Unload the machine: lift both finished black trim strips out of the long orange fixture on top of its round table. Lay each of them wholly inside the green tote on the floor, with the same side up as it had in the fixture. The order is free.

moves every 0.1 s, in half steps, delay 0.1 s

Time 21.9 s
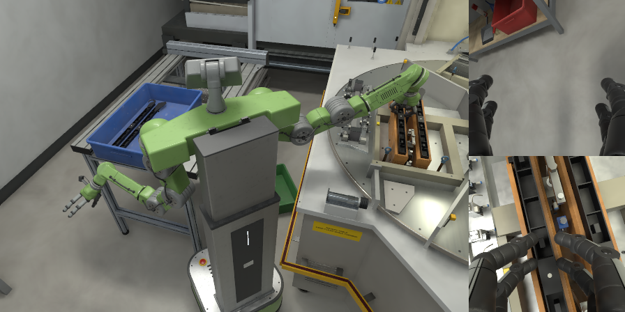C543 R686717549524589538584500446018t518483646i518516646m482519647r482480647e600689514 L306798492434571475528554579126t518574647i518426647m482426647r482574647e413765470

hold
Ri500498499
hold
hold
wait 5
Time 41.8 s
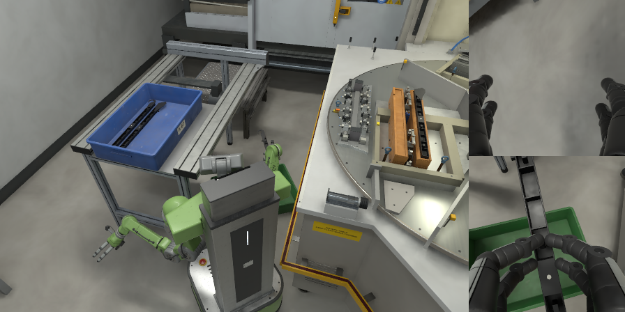C543 R551864637502578563600499498000t518490643i518506642m482518646r482480646e531851532 L306898492434571475528554579126t518574647i518426647m482426647r482574647e413865470

R500510498e500512498 L500512500e500512500
R500524498e500526500 L500524500e500526500
R500538500e500538500 L502536500e500536500
R500546500e498542498 L500546500e502540500
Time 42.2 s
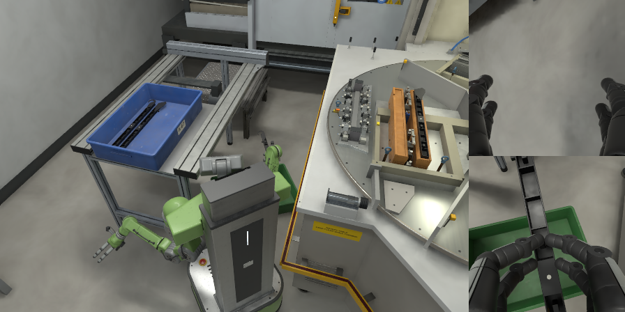C543 R551867637502578563600499498000t518490643i518506642m482518646r482480646e531854532 L306901492434571475528554579126t518574647i518426647m482426647r482574647e413868470

R500548500e498544496 L500550498e502542500
R500542498e500542498 L500544498e500542500
R500538498e500540500 L500540500e500540500
R500536498e500538500 L500536500e500538500
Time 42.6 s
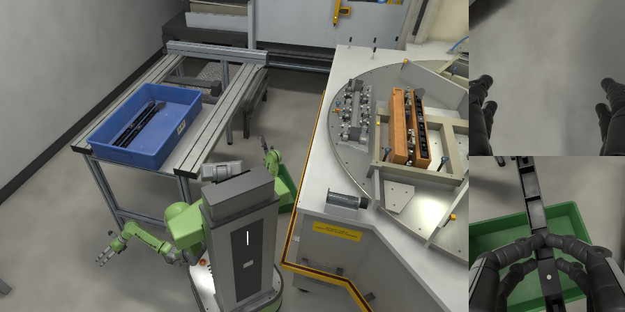C543 R551877637502578563600499498000t518490643i518506642m482518646r482480646e530863531 L306911492434571475528554579126t518574647i518426647m482426647r482574647e414876469

R500536500e500538500 L500538500e500538500
R500534500e500538500 L500536498e500538500
R500536500e500538500 L500536498e500538500
R500536498e500538500 L500536500e500538500
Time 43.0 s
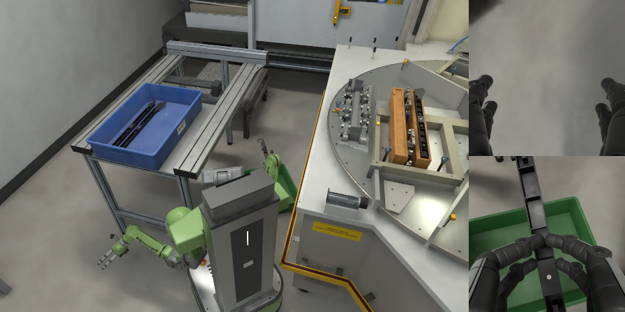C543 R551885637502578563600499498000t518490643i518506642m482518646r482480646e530871531 L306919492434571475528554579126t518574647i518426647m482426647r482574647e414885469

R500536498e500538500 L500538500e500538500
R500536500e500538500 L500536500e500538500
R500536500e500538500 L500536500e500538500
R500536500e500538500 L500536500e500538500
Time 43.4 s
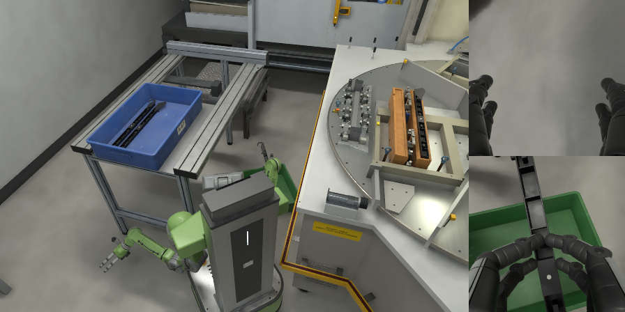C543 R551894637502578563600499498000t518490643i518506642m482518646r482480646e530879531 L306927492434571475528554579126t518574647i518426647m482426647r482574647e414893469

R500530498e500536502 L500532500e500536500
R500518498e502528504 L500518500e498530500
hold
hold
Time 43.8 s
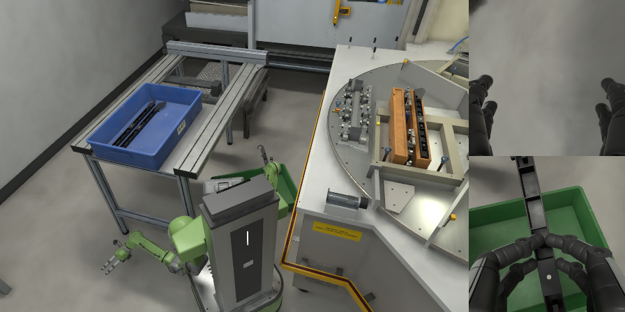C543 R551900637502578563600499498000t518490643i518506642m482518646r482480646e530887532 L306934492434571475528554579126t518574647i518426647m482426647r482574647e413901470

hold
R500500500
hold
hold
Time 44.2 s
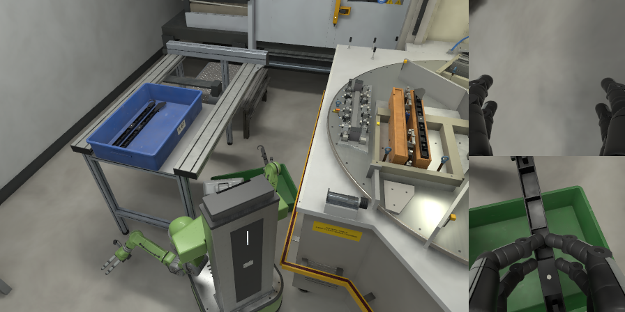C543 R551900637502578563600499498000t518490643i518506642m482518646r482480646e530887532 L306934492434571475528554579126t518574647i518426647m482426647r482574647e413901470

R498502500500496500500
R494508500500490502500
R490512499498484502500
R486516499496478500500
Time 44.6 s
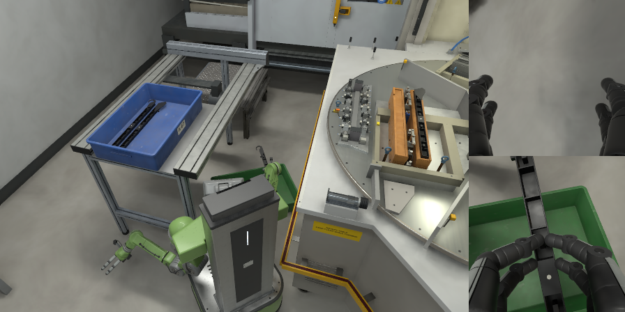C543 R550901637498578563600500503000t518490643i518506642m482518646r482480646e531887532 L306934492434571475528554579126t518574647i518426647m482426647r482574647e413901470

R482520501496472500500
R480524500494468500500
R478524500494468500500
R478524500496466500500
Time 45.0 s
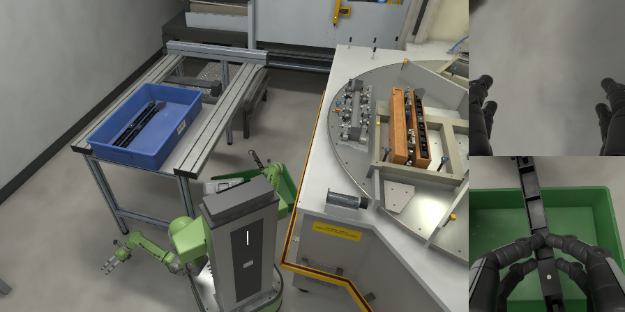C543 R546906637486580558597500524000t518490643i518506642m482518646r482480646e532887533 L306934492434571475528554579126t518574647i518426647m482426647r482574647e413901470

R480524500496466498500
R480524502494466498500
R478524502494466498500
R478524500496466498500
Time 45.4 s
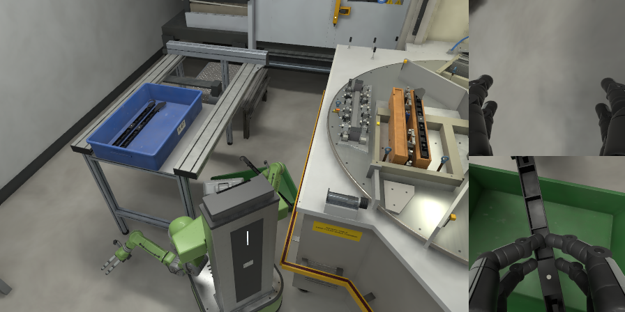C543 R540912637473583549588500548000t518490643i518506642m482518646r482480646e534886537 L306934492434571475528554579126t518574647i518426647m482426647r482574647e413901470

R480524500496466498500
R480524500496466498500
R478524502496466498500
R478524502496466496500
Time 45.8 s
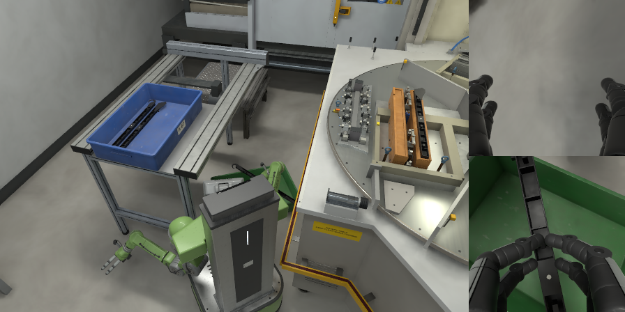C543 R536918637464585539573500568000t518490643i518506642m482518646r482480646e535884541 L306934492434571475528554579126t518574647i518426647m482426647r482574647e413901470

R480522500496466496500
R480524500496466496500
R478524500498466496500
R478524502498466496500
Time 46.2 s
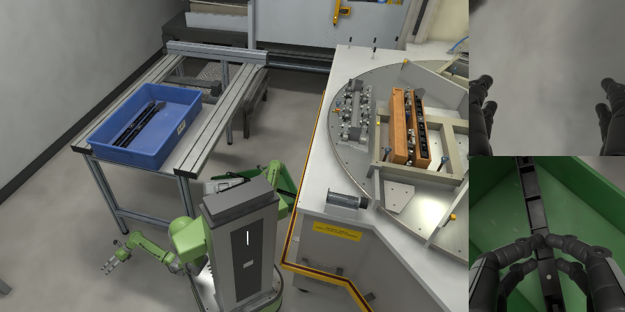C543 R531924637458587526553500585000t518490643i518506642m482518646r482480646e535882547 L306934492434571475528554579126t518574647i518426647m482426647r482574647e413901470

R478524502498466494500
R478522500498466494500
R480520500498470496500
R482518501498472496500
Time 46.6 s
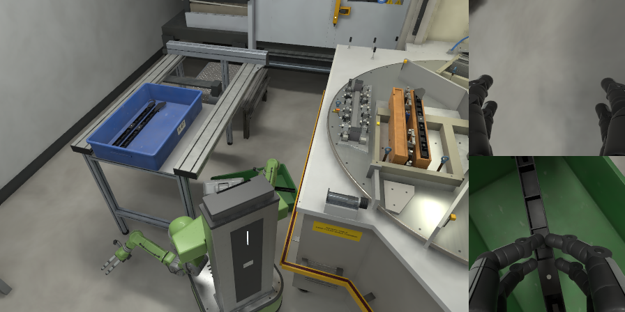C543 R526929637456589514530500596000t518490643i518506642m482518646r482480646e535880553 L306934492434571475528554579126t518574647i518426647m482426647r482574647e413901470

R486516501500476496500
R488512501500480496500
R490508501500486498500
R492506499500490498500
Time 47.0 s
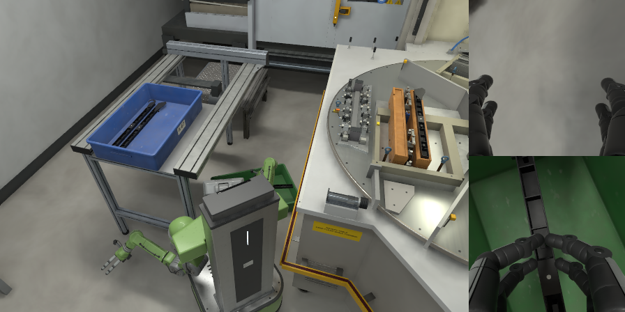C543 R522933637456590505512500599000t518490643i518506642m482518646r482480646e534878559 L306934492434571475528554579126t518574647i518426647m482426647r482574647e413901470

R496504500500494498500
hold
hold
hold
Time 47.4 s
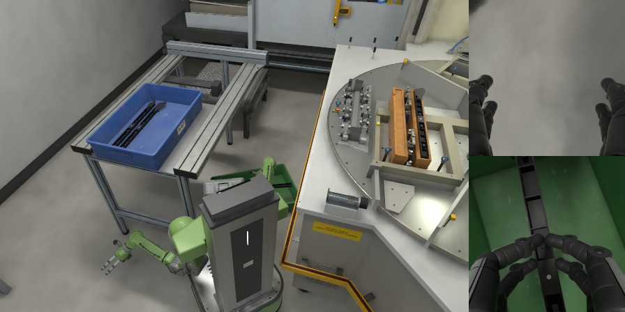C543 R522934637457590504509500600000t518490643i518506642m482518646r482480646e533878559 L306934492434571475528554579126t518574647i518426647m482426647r482574647e413901470

hold
hold
hold
hold
R500520500
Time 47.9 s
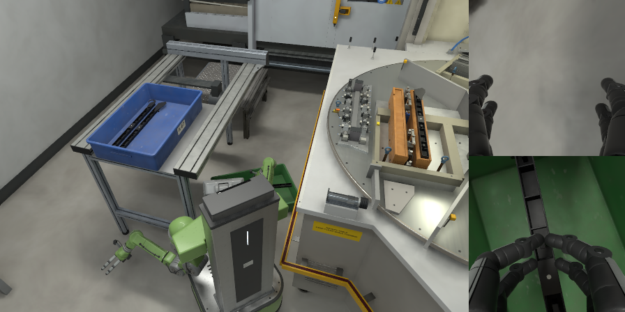C543 R522934637457590504509500600000t518490643i518506642m482518646r482480646e533878559 L306934492434571475528554579126t518574647i518426647m482426647r482574647e413901470

R500544500
R500564500e500526502 Le500498500
R500576500
R500584500
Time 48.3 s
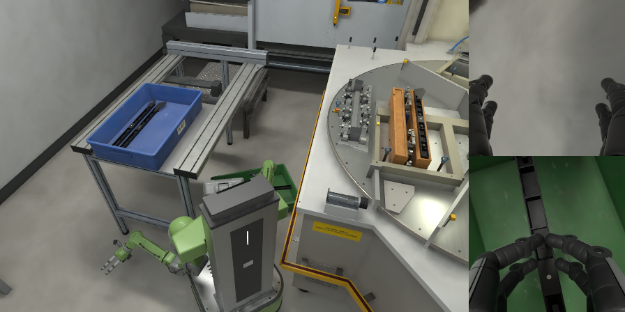C543 R522942637457590504509500600000t518490643i518506642m482518646r482480646e533880560 L306934492434571475528554579126t518574647i518426647m482426647r482574647e413901470

R502582500
R502574500
R500564500
R500550500
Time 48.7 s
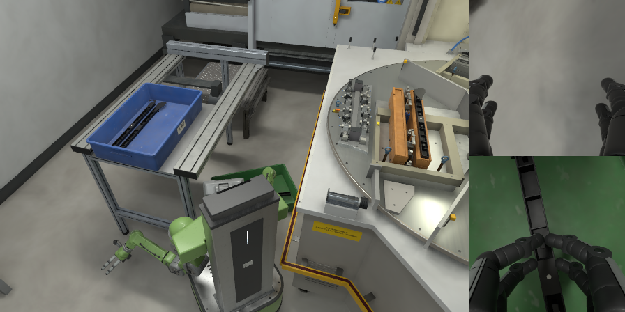C543 R522960637457590503509501600000t518490643i518506642m482518646r482480646e534882563 L306934492434571475528554579126t518574647i518426647m482426647r482574647e413901470

R502536500
R502522502
R500512500
R500504500
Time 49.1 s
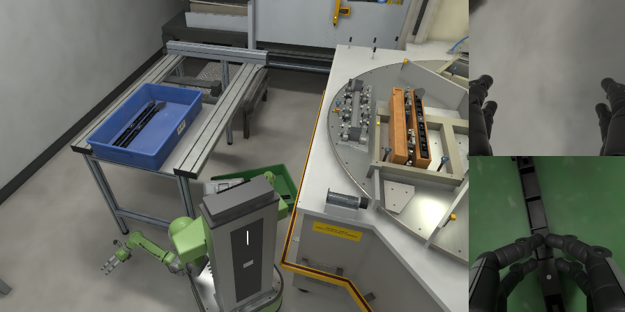C543 R522969637457590504509500600000t518490643i518506642m482518646r482480646e535879567 L306934492434571475528554579126t518574647i518426647m482426647r482574647e413901470

hold
hold
hold
Rt500499500i500502500m500489496r500512496
Rt500493502i500509502m500497498r500505498
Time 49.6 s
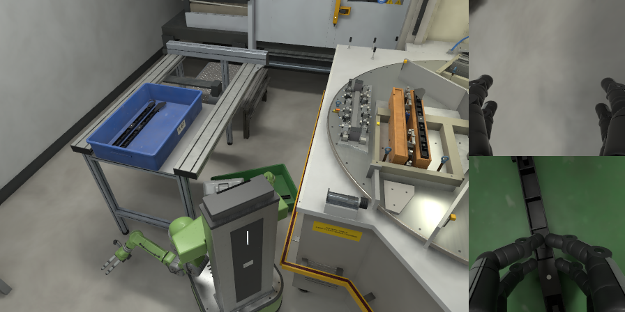C543 R522970638457590504509500600000t518490643i518506642m482518646r482480646e535879567 L306934492434571475528554579126t518574647i518426647m482426647r482574647e413901470

Rt500487503i500517504m500505500r500497500
Rt500486503i500518504m500508501r500494501
Rm500508501r500494501
Rm500505501
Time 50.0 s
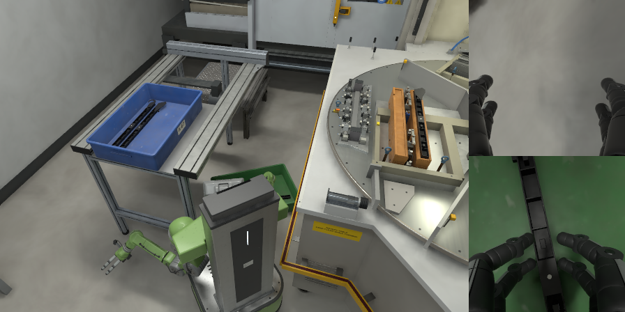C543 R522970638457590504509500600031t518476646i518522646m482523646r482476647e535879567 L306934492434571475528554579126t518574647i518426647m482426647r482574647e413901470

Rt500499500m500502500r500499500
hold
R500494500
R500486500
R500476500m500499500
